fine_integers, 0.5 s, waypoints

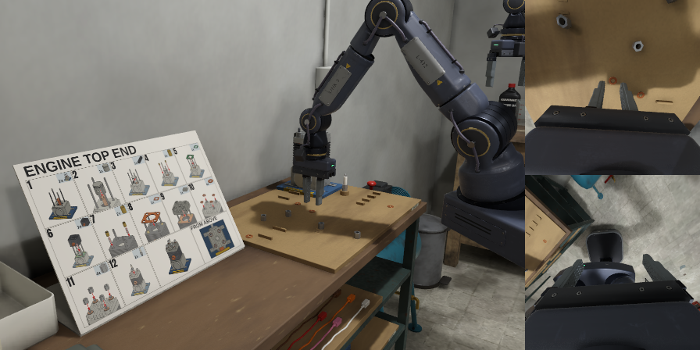R 340 -125 1210, 0 0 -100, 0 -100 0, 110. L 349 483 899, 0 0 -100, 81 59 0, 27. Base. Camera -724 959 1298, 92 -28 -27, -29 -96 0
33995,-12486,120962,31409,-6,-32,11000,34900,48326,89864,14201,28011,-4,2732,0,0,0

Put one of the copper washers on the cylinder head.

34054,-12462,120949,31413,-6,-24,11000,34935,48365,87421,14309,27973,-41,2732,4,0,-2
